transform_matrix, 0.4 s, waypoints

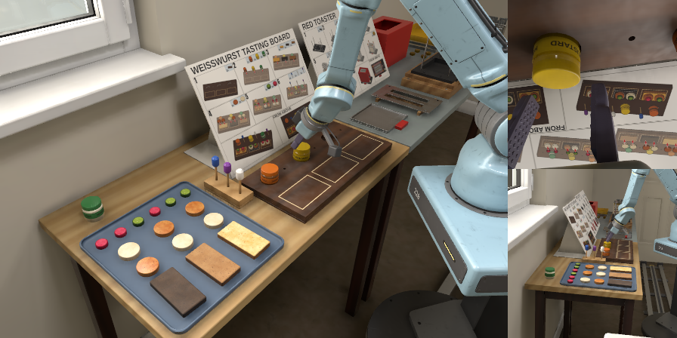R 446 -215 80, 35 -31 -88, 64 77 -2, 53. Camera 586 703 647, -3 -82 -57, -100 3 0
matrix: -0.688 0.638 0.347 0.446 0.555 0.770 -0.314 -0.215 -0.468 -0.023 -0.884 0.080; gripper: 0.053

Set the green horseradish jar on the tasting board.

matrix: -0.886 0.197 0.419 0.496 0.081 0.957 -0.279 -0.197 -0.456 -0.213 -0.864 0.120
